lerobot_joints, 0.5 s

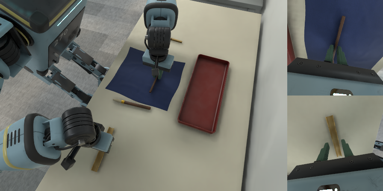R joints 107 70 -70 113 86 -96 -54, 466 -373 841, 1 0 -100, -100 -9 -1, 40. L joints 126 8 -97 81 -87 84 -17, 535 -13 823, 1 0 -100, -100 0 -1, 13. Torso joints 315. Base. Camera 672 -433 1440, -22 43 -87, 92 39 -4
{"right_j1.pos": 106.6, "right_j2.pos": 69.9, "right_j3.pos": -70.1, "right_j4.pos": 112.9, "right_j5.pos": 86.2, "right_j6.pos": -95.9, "right_j7.pos": -53.5, "right_grip.pos": 36, "left_j1.pos": 125.8, "left_j2.pos": 8.1, "left_j3.pos": -96.8, "left_j4.pos": 80.9, "left_j5.pos": -86.6, "left_j6.pos": 83.8, "left_j7.pos": -17.3, "left_grip.pos": 12, "t1.pos": 315.3, "forward.pos": 0.0, "left.pos": 0.0, "turn_left.pos": 0.0}

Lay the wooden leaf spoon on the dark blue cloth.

{"right_j1.pos": 103.4, "right_j2.pos": 70.1, "right_j3.pos": -71.2, "right_j4.pos": 113.1, "right_j5.pos": 83.5, "right_j6.pos": -92.1, "right_j7.pos": -53.2, "right_grip.pos": 36, "left_j1.pos": 125.0, "left_j2.pos": 8.1, "left_j3.pos": -97.3, "left_j4.pos": 80.8, "left_j5.pos": -87.3, "left_j6.pos": 83.0, "left_j7.pos": -17.3, "left_grip.pos": 0, "t1.pos": 315.3, "forward.pos": 0.0, "left.pos": 0.0, "turn_left.pos": 0.0}
